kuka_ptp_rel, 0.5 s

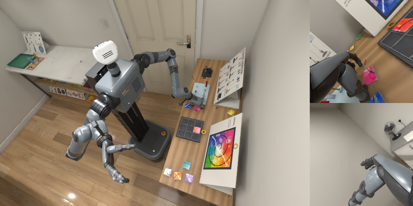R joints -15 64 62 137 -132 70 -54, 461 -399 564, 96 28 -3, 28 -96 -7, 96, tips 17 -13 122, 29 106 123, 6 107 125, -18 107 121. L joints 18 66 -59 121 6 -69 79, 493 257 29, 1 18 -98, -99 -14 -4, 37, tips 17 -10 114, 27 -83 115, 6 -44 75, -13 -40 67. Torso joints 730. Base. Camera 709 -417 1120, -42 42 -81, 85 49 -19

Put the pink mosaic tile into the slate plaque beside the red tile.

L: PTP_REL {A1 0.15, A2 -1.70, A3 -1.13, A4 -1.79, A5 -1.56, A6 0.42, A7 -0.34}
L: GRIP(37.0)
